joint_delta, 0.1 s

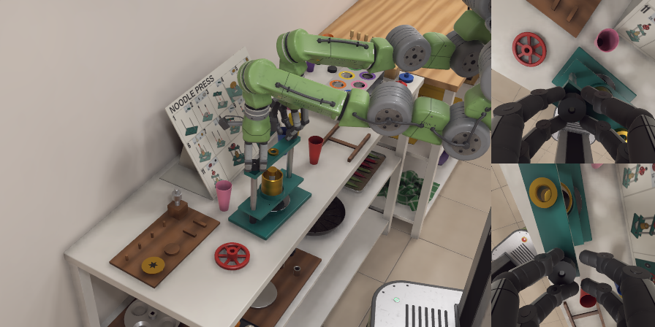R joints -25 11 78 14 46 -129 107, 548 13 218, 1 0 -100, 81 -58 0, 16, tips 21 -17 147, 18 15 146, -18 16 146, -18 -1 141. L joints -3 17 70 16 133 129 -122, 610 174 217, 0 0 -100, 21 -98 0, 17, tips 20 16 146, 18 -17 146, -18 -15 146, -18 16 146. Torso joints 780. Base. Camera 389 1429 1216, 15 -77 -62, -98 -20 1

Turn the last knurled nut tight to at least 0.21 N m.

R495498502500501500501509t496496500i500505501m500503501r500472507 L501496504500500503498510t498505501i500495500m500493501r500504501 B500500500
